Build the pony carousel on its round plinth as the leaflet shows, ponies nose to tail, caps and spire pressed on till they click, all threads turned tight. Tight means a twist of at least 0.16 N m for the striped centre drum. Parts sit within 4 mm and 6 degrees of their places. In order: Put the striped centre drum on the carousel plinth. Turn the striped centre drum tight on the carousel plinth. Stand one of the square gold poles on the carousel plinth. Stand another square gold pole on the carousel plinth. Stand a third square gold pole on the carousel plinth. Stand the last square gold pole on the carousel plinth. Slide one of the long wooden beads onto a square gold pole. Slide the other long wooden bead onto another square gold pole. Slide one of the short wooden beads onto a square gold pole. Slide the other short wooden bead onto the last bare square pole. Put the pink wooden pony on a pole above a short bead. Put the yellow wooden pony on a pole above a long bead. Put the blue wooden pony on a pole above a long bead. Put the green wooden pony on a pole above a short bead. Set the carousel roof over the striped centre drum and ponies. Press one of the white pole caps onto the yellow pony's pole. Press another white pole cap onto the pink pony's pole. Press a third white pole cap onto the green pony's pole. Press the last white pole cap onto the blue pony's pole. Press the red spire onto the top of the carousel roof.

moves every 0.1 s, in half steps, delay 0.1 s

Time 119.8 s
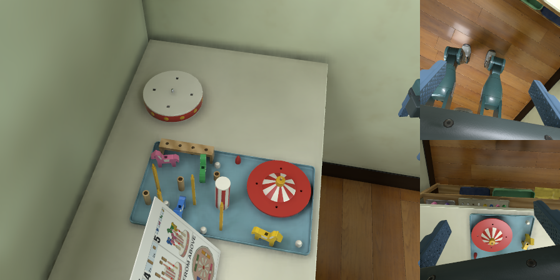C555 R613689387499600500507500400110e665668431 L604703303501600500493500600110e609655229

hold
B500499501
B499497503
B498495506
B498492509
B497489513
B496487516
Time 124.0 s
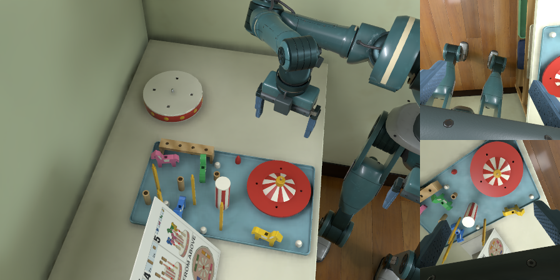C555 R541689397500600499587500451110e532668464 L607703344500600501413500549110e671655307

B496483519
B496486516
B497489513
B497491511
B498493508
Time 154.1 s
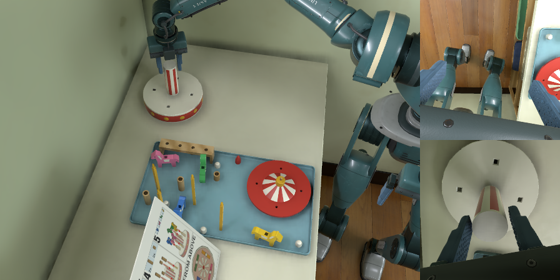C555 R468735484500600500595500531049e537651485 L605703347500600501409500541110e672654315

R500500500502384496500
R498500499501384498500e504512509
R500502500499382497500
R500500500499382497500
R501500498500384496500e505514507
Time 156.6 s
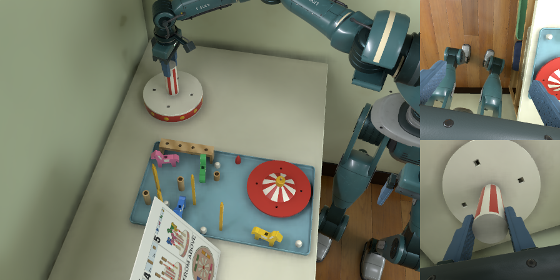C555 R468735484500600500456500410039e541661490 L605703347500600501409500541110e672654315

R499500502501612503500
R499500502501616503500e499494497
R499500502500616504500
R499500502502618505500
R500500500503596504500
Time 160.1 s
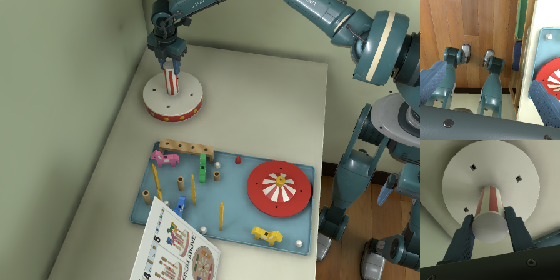C555 R468735484501600500581499441039e536649482 L605703347500600501409500541110e672654315

R498498499502586505500
R498498499502556505500e503490499
R498498499503526504500
R498498499503506504500
hold
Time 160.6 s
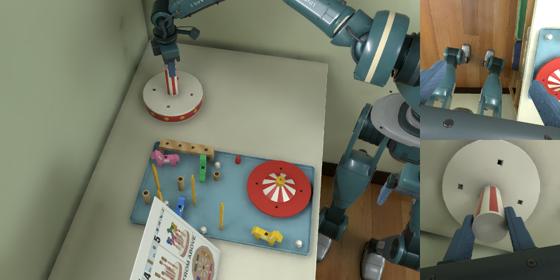C555 R468735484502600499528498404039e535647480 L605703347500600501409500541110e672654315

R498498499503498504510
R498498499503498504509
hold
hold
hold
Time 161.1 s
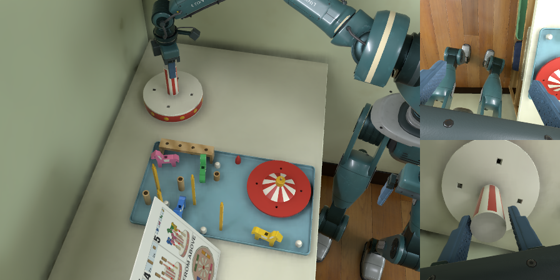C555 R468735483500600499528499404048e535647480 L605703346500600501409500541110e672654315

R499500502500482500500
R499500502501454498500
R499500502501424498500
R500500500501400498500e506512514
R502500501501388498500
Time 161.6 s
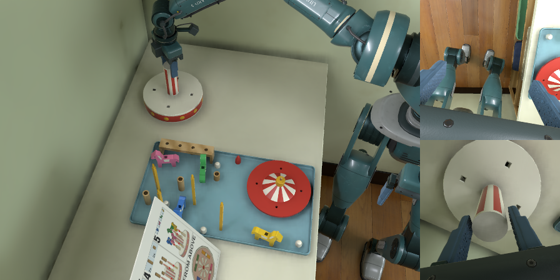C555 R468735484500600500557500418048e535647481 L605703347500600501409500541110e672654315

R500500500500384496500
R500500500500384496500
R500502500499384497500e506518514
R500500500501382498500
R500500500501384498500
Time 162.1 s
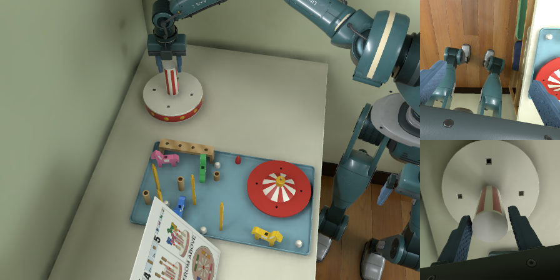C555 R468735484500600500600500509048e537651485 L605703347500600501409500541110e672654315

R500500500500384496500
R500502500500384496500
R501502498499384497500e506514510
R500500500501382498500
R500498500501382498500
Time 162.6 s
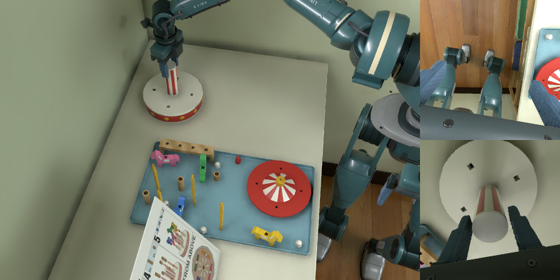C555 R468735484500600500540500592048e538654486 L605703347500600501409500541110e672654315

R500500500500382496500
R500500500500384496500e505514507
R498500499499384497500
R500500500499382497500
R502502501501382498500
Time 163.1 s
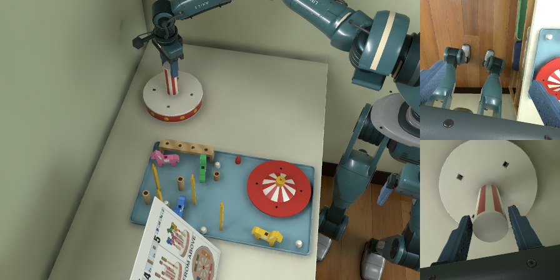C555 R468735484500600500438500578048e539657488 L605703347500600501409500541110e672654315

R500500500499382497500e505514507
R500500500500384496500
R500500500500384496500
R500500500501382498500
R500500500501384498500e504512506
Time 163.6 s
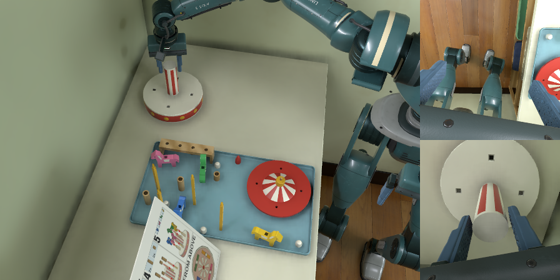C555 R468735484500600500402500482048e540659489 L605703347500600501409500541110e672654315

R500500500499384497500
R500500500500394496500
R500500500502414496460
R500500500501444498460
R500500500500476500460
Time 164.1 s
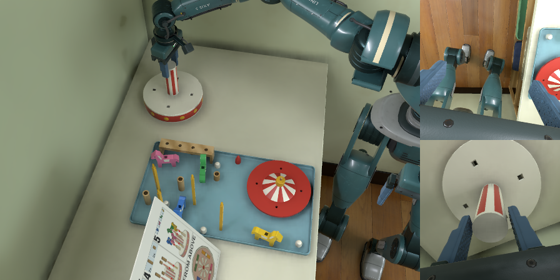C555 R468735484500600500460500408048e540661490 L605703347500600501409500541110e672654315

R500500500500494500460
R500500500500500500500
R500500500500518500500
R500500500500546500500
R500500500499578502500e500500500
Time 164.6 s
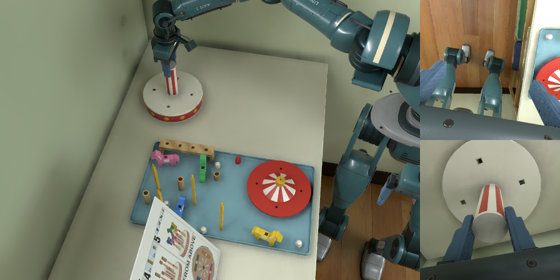C555 R468735484500600500466500406039e540661490 L605703347500600501409500541110e672654315

R500500500501600503500
R500500500501614503500
R500500500500618504500e500494500
R500500500500618504500
R500500500500616504500
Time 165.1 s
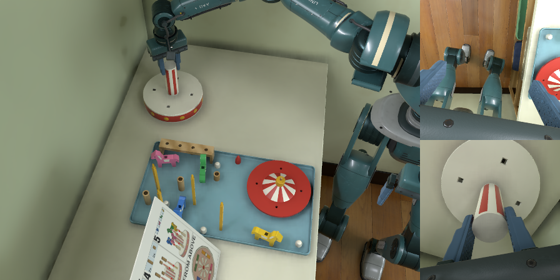C555 R468735484500600500405500469039e540660489 L605703347500600501409500541110e672654315

R500500500500616504500
R500500500500616504500e498494499
R500500500503596504500
R500500500503564504500
R500500500503546504500
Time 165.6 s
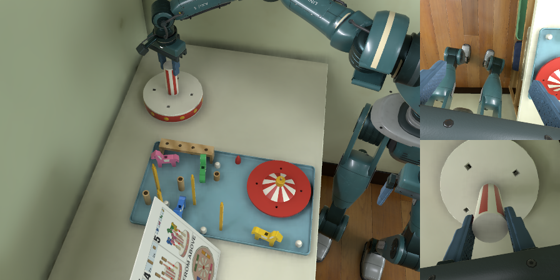C555 R468735484501600499423501564039e539658488 L605703347500600501409500541110e672654315

R500500500503540504500
R500500500503538504500
R500500500503538504500
R500500500503558504500
R500500500503588504500e504492500
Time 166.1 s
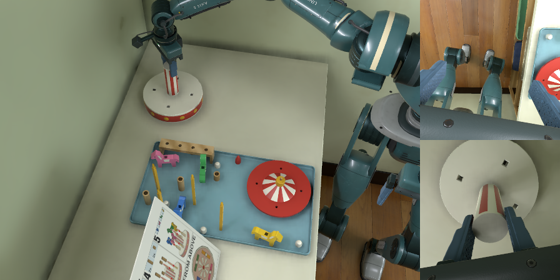C555 R468735484501600499454502589039e539657488 L605703347500600501409500541110e672654315

R502500501504610504500
R502500501504618504500
R502500501504618504500
R502500501504616502500e496490494
R500500500504616502500
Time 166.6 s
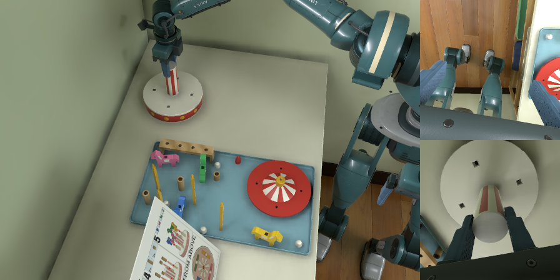C555 R468735484500600499546501589039e538654487 L605703347500600501409500541110e672654315

R500500500502616501500
R500500500501596503500
R500500500501566503500
R500498500501546503500
R500498500501538503500
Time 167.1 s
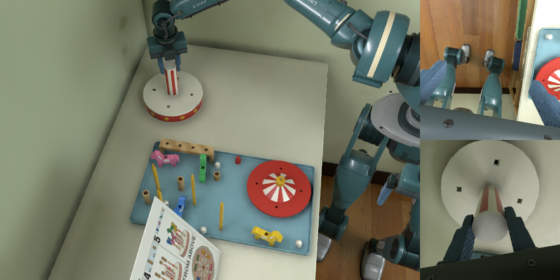C555 R468735484500600500598500519039e537651484 L605703347500600501409500541110e672654315

R500498500501538503500
R500498500501540503500e501500503
R500498500501560503500
R500498500500588504500
R500498500500608504500
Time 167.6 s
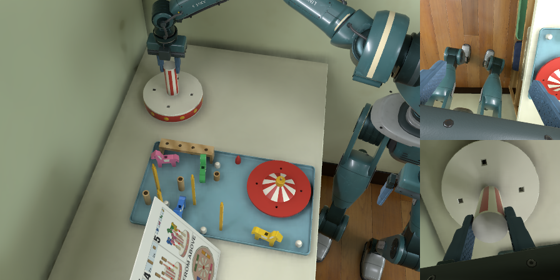C555 R468735484501600500597499477039e537650484 L605703347500600501409500541110e672654315

R500498500502616505500
R500498500502594505500e498488495
R499498502503554504500
R499498502503532504500
R499498502503524504500
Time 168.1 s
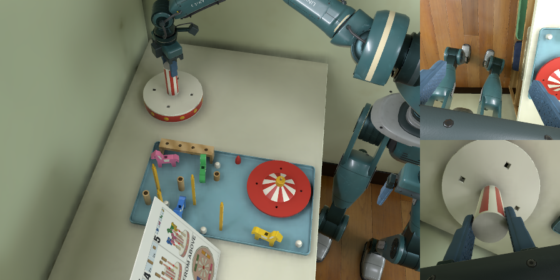C555 R468736484501600499548498412039e535648481 L605703347500600501409500541110e672654315

R499498502504522502500
R499498502504522502500
R499498502504518502500
hold
hold
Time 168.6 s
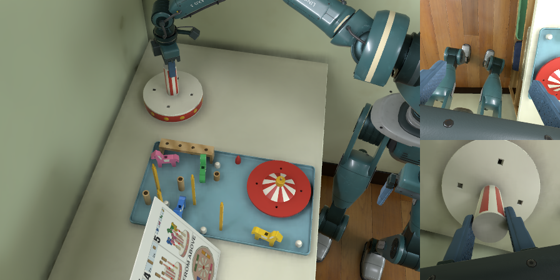C555 R468736484501600498530498404039e535647481 L605703347500600501409500541110e672654315

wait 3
R499496502
hold
hold
R499496502504500502510
R499496502504500502509
hold
hold
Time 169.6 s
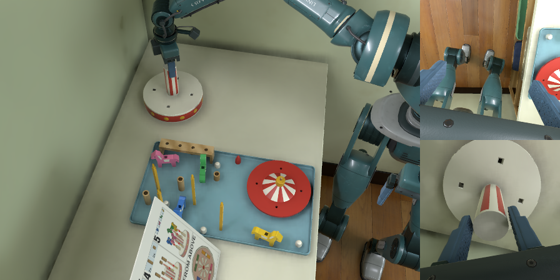C555 R468735484500600499529499404048e535647481 L605703347500600501409500541110e672654315

R500502500500494500500
R500500500500468500500
R500500500501438498500
R500500500501410498500e505514513
R500502500500392496500
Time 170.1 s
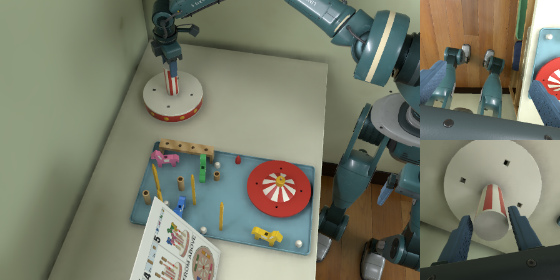C555 R468735484500600500550500413048e535647481 L605703347500600501409500541110e672654315

R500502500500384496500
R500500500501382498500
R500500500499382497500
R502500501499382497500e507512513
R501502498500382496500
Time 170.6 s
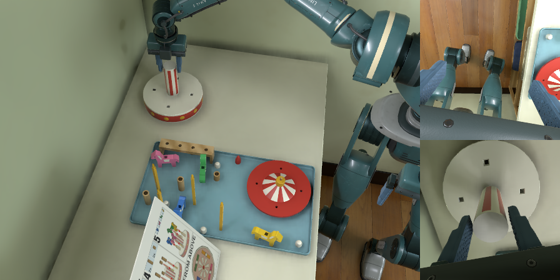C555 R468735484500600500600500500048e537650484 L605703347500600501409500541110e672654315

R500500500501384498500e505514512
R498500499501384498500
R500500500501382498500
R501500498500382496500
R500500500500382496500e503518508
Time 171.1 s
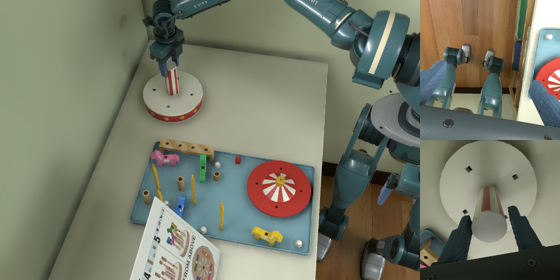C555 R468735484500600500546500589048e538653487 L605703347500600501409500541110e672654315

R500500500499382497500
R500500500499382497500
R500500500501382498500
R500502500501386498500
R500500500499402497500e504514506
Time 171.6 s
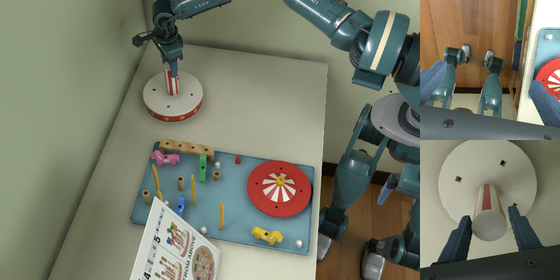C555 R468735484500600500443500582048e539656488 L605703347500600501409500541110e672654315

R500500500499426497460
R500500500501460498460
R500500500501488498460
R500500500500498500490
R500500500500506500490
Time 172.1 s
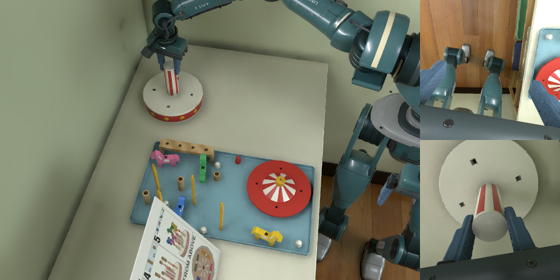C555 R468735484500600500408500540039e540658489 L605703347500600501409500541110e672654315

R500500500500528500490
R500500500501552503500
R500500500501574503500
R499500502500590504500
R499500502502598505500e502494501
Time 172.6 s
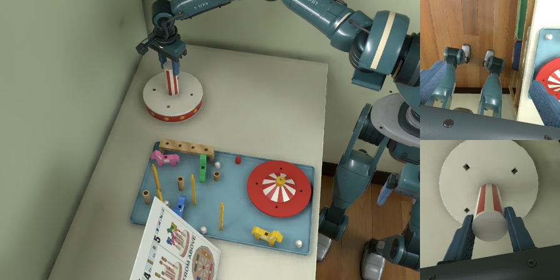C555 R468735484501600500427501568039e539657488 L605703347500600501409500541110e672654315

R499500502502598505500
R499500502502598505500
R499500502503598504500
R499500502503598504500
R499500502503596504500e499490497
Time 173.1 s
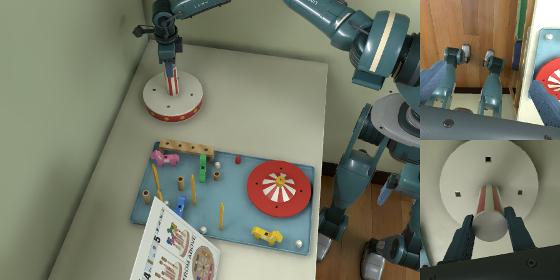C555 R468735484501600498508502600039e539655487 L605703347500600501409500541110e672654315

R499498502504580502500
R499498502504562502500
R499498502504540502500
R499498502504526502500
R499498502502522501500
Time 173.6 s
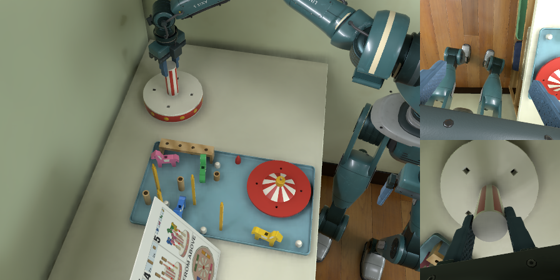C555 R468735484500600499568501574039e538653486 L605703347500600501409500541110e672654315

R501498503502524501500
R501498503502526501500
R499498502502528501500
R499498502502526501500
R499498502502526501500e500502500
